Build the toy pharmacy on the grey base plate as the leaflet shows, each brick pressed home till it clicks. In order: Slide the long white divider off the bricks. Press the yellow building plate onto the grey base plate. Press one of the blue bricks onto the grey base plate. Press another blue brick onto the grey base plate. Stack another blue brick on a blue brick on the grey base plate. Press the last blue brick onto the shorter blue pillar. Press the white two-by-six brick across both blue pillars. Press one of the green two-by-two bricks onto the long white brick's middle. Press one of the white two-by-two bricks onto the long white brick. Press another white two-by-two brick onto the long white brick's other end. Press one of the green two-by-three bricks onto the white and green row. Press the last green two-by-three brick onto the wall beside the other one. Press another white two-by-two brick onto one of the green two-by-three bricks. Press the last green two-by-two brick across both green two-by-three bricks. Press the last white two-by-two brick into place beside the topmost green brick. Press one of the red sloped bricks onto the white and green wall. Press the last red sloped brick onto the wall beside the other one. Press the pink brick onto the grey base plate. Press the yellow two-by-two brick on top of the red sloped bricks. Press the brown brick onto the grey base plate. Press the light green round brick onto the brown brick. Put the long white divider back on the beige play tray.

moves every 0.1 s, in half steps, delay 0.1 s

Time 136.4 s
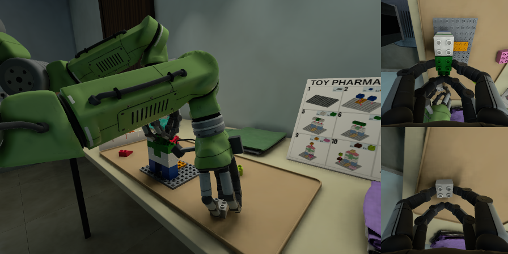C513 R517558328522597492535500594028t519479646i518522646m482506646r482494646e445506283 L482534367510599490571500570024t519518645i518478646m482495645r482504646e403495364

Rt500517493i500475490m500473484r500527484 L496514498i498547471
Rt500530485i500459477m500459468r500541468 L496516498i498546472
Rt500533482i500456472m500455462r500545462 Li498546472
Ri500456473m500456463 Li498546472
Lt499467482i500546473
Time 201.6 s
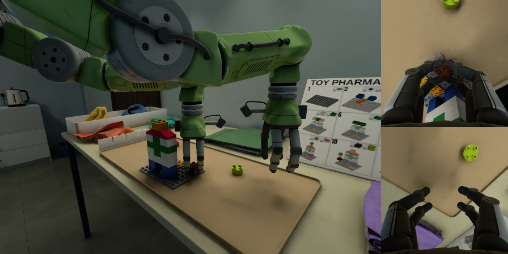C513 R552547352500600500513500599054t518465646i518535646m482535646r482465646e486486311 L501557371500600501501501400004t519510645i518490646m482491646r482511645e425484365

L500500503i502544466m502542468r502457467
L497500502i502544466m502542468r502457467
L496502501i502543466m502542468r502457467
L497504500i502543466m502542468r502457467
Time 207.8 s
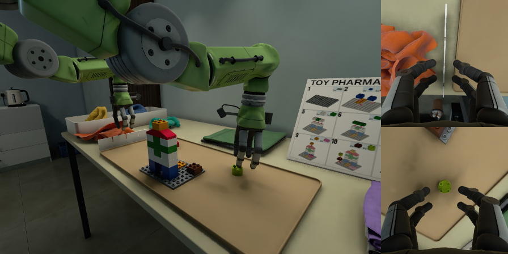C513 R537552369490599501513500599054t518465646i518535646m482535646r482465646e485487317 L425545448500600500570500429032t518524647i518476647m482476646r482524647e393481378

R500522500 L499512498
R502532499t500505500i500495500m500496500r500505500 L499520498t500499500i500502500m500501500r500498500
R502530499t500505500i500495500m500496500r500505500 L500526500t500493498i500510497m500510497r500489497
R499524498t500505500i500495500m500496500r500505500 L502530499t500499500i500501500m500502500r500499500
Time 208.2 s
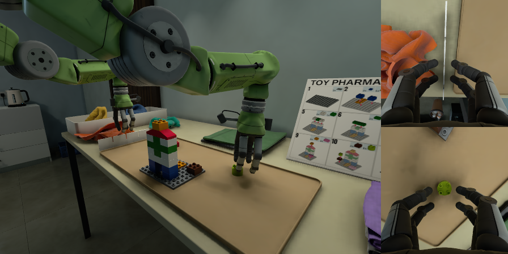C513 R537557369490599501513500599042t518471647i518529646m482531646r482471646e485488318 L425548449500600500570500429022t518519646i518481646m482481646r482518646e393482378

R499516498t500505500i500495500m500496500r500505500 L499532498t500496499i500506499m500505499r500494499
R499506498t500505500i500495500m500496500r500504500 L499526498t500502501i500497501m500497501r500504501
R499502498t500505500i500495500m500496500r500504500 L499522498r500503501
Rt500505500i500495500m500496500r500504500 L498516497m500497501
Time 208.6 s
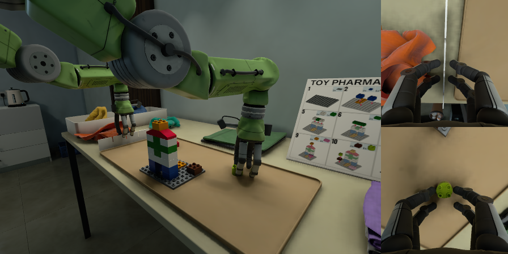C513 R537560369490599501513500599030t518477647i518523646m482526646r482476646e485488318 L425555449500600500570500429019t518518646i518483646m482482646r482517646e393484379

Rt500499500i500500501m500496500r500504500 L499510498
Rt500499500i500501500m500496500r500504500 L499504498
Rm500496501r500504501
Rm500496501r500504501
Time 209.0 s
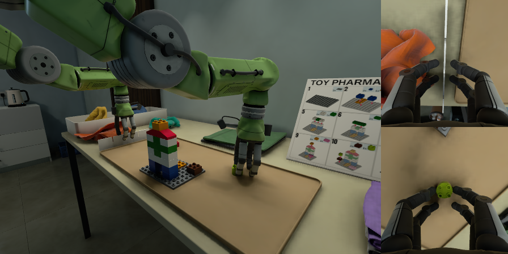C513 R537560369490599501513500599031t518477647i518524647m482521646r482481647e485488318 L425556448500600500570500429021t518519647i518481646m482481646r482519647e393485378

Rm500495500r500505500
Rm500494500r500506500
Rm500494500r500506500
Rm500495500r500506500
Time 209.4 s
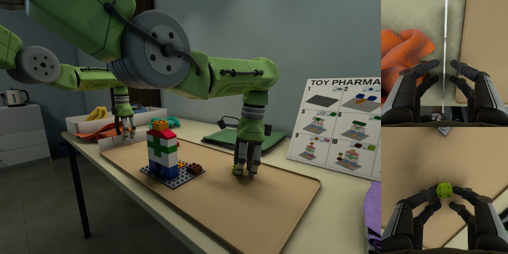C513 R537560369490599501513500599031t518477647i518524647m482515647r482487647e485488318 L425556448500600500570500429021t518519647i518481646m482481646r482519647e393485378

Rm500494500r500506500
Rm500494500r500506500
Rm500494500r500505500
Rm500494500
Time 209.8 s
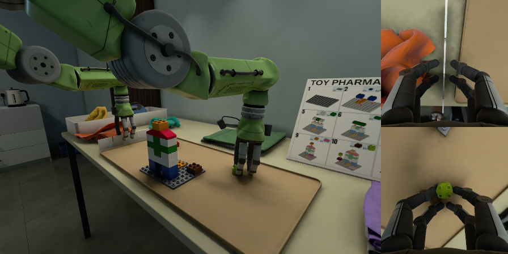C513 R537560369490599501513500599031t518477647i518524647m482509647r482494647e485488318 L425556448500600500570500429021t518519647i518481646m482481646r482519647e393485378

Rt500514496i500481494m500482491r500518490
Rt500527488i500463482m500466476r500535475
Rt500535480i500453470m500457462r500545461
R499494498t500534481m500458464r500544463
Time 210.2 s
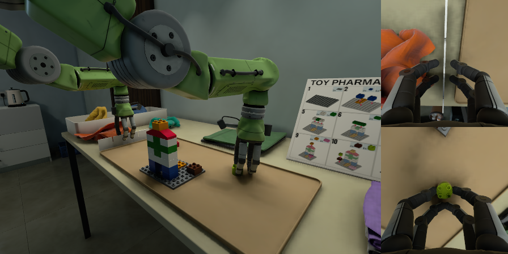C513 R537560369490599501513500599025t518480646i518521646m482505646r482496646e485488318 L425556448500600500570500429021t518519647i518481646m482481646r482519647e393485378

R499484498
R493474498500502500500i500453470
R485466496500508500500 L499500498
R472468493500518500500
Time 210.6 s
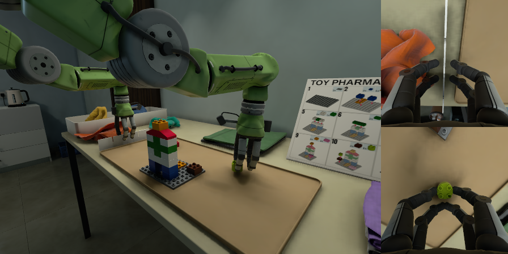C513 R536555369490599502515500599024t518481645i518521646m482505645r482496646e484488317 L425556448500600500570500429021t518519647i518481646m482481646r482519647e393485378

R460476492500526500500
R451482491498530501500
R446484490500534500500
R444486489500536500500
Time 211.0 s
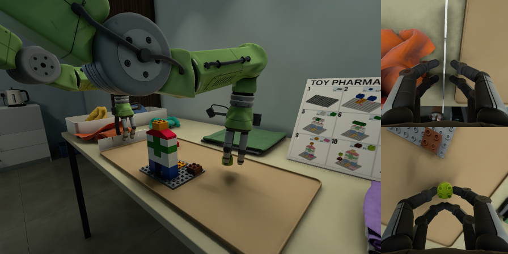C513 R527551367491600504536500593024t518481645i518521646m482505645r482496646e476491312 L425556448500600500570500429021t518519647i518481646m482481646r482519647e393485378

R443488490501536502500
R444486492501536502500
R446486490500534503500
R448486494498530501500
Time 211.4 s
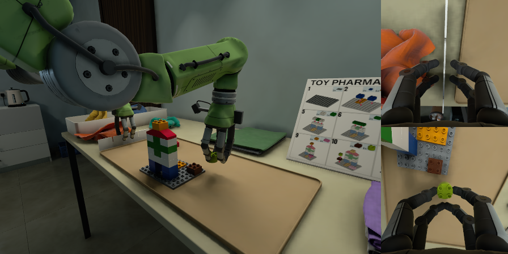C513 R515548366492599506558500581024t518481645i518521646m482505645r482496646e468495306 L425556448500600500570500429021t518519647i518481646m482481646r482519647e393485379

R448488501500526500500
R452498506500518500500
R464512509
R479522508
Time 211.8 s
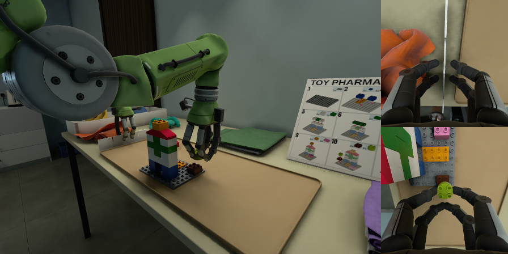C513 R506548367493600507569500573024t518481645i518521646m482505645r482496646e462496302 L425556448500600500570500429021t518519647i518481646m482481646r482519647e393485379

R491520504501500502500
R497512500
R500506497
R500502497
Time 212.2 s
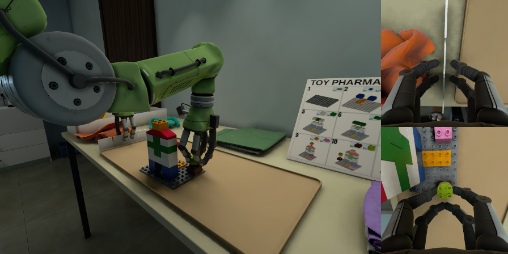C513 R505551367492599507569500573024t518481645i518521646m482505645r482496646e462497302 L425556449500600500570500429021t518519647i518481646m482481646r482519647e393485379

R499502498
hold
hold
hold
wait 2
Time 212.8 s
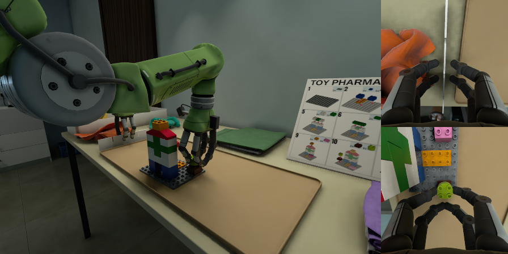C513 R504552367492599507569500573024t518481645i518521646m482505645r482496646e462497302 L425556448500600500570500429021t518519647i518481646m482481646r482519647e393485379

hold
R498502497500502500500
R498506497
R498508497
R500506497
R499502496
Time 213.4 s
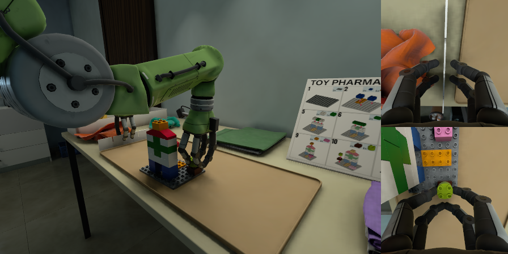C513 R504553367492599507569500572024t518481645i518521646m482505645r482496646e462498302 L425556448500600500570500429021t518519647i518481646m482481646r482519647e393485379

hold
R500500497
R503500498
R503500500
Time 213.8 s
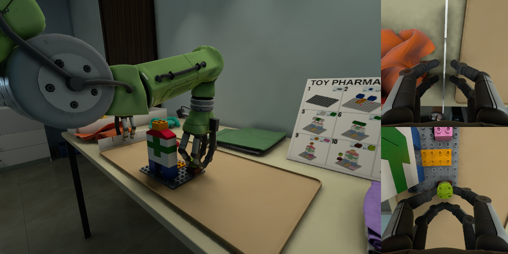C513 R504553367492599507569500572024t519481645i518521646m482505645r482496646e462498302 L425556449500600500570500429021t518519647i518481646m482481646r482519647e393485379

R501500502
R498500501
R496500501
R496500498
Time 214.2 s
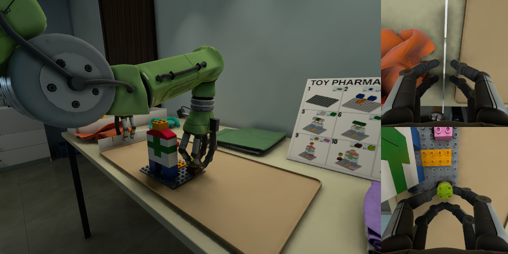C513 R504553367492599507569500572024t518481645i518521646m482505645r482496646e462498302 L425556448500600500570500429021t518519647i518481646m482481646r482519647e393485379

R498502497
R500506497 L499498498
R500510497
R500514497
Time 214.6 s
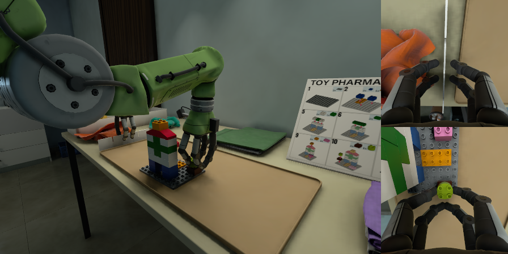C513 R504553367492599508569500572024t518481645i518521646m482505645r482496646e462498302 L425556448500600500570500429021t518519647i518481646m482481646r482519647e393485379

R500516497
R499514498
R499516498
hold
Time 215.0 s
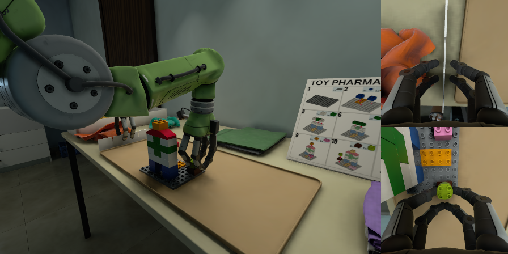C513 R504554367492599508569499572024t518481645i518521645m482505645r482496646e462498302 L425556448500600500570500429021t518519647i518481646m482481646r482519647e393485379

hold
R500508497t500526488i500463481m500466476r500536474 Lt500497500i500502500m500502500r500497500
R500502497t500509497i500486496m500487494r500514494 Lt500495500i500504500m500504500r500495500
R499502498t500499500i500500501m500501500r500500501 Lt500495500m500504500r500495500
R499500498t500499500i500501500r500499500 Lt500495500i500504500m500504500r500495500
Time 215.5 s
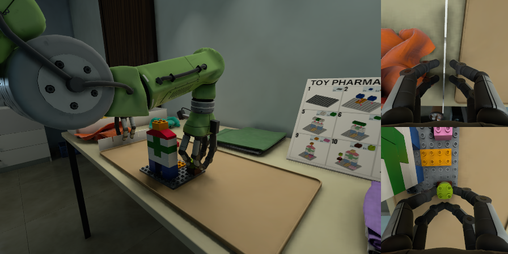C513 R504554367492599508569500572026t519479646i518521646m482506646r482495647e462498302 L425556449500600500570500429015t518515647i518484646m482483646r482516647e393485379

Rt500499500i500501500m500501499r500499499 Lt500495500i500504500m500504500r500495500
R498498497t500499500i500502500m500501499r500498499 Lt500495500i500504500m500504500r500495500
R499492496t500495500i500505500m500506500r500494500 Lt500495500i500504500m500504500r500494500
R502482496t500488500i500513500m500518500r500482500 Lt500495500i500504500m500504500r500494500
